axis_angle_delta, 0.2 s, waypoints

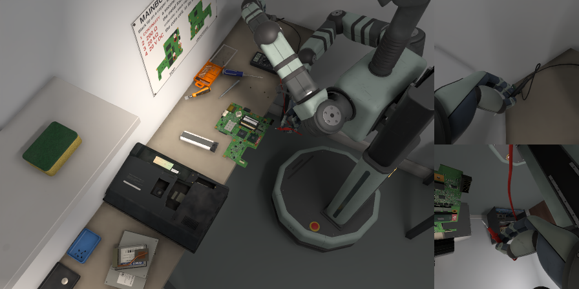R 197 203 832, -14 99 0, -76 -11 -64, 5, tips 13 29 104, 20 46 105, 6 46 105, -8 36 47. L 619 -93 887, 3 -20 -98, -57 80 -19, 5, tips 13 -32 103, 20 -50 105, 5 -49 104, -8 -37 46. Base. Camera -184 821 1971, 38 -30 -87, -67 -74 -4

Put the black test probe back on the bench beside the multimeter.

right position: 0.0 0.0 0.0; gripper: 0.0; thumb: 0.2 1.2 -0.4; index: -0.1 -0.6 -0.2; middle: -0.1 -0.5 -0.3; ring: 0.0 0.0 0.0
left position: -0.3 0.4 -1.4; rotation: 0.70 0.25 -0.66 3.7; gripper: 0.0; thumb: -0.1 -0.7 -0.2; index: 0.0 0.3 -0.1; middle: 0.0 0.5 -0.2; ring: 0.0 0.0 0.0
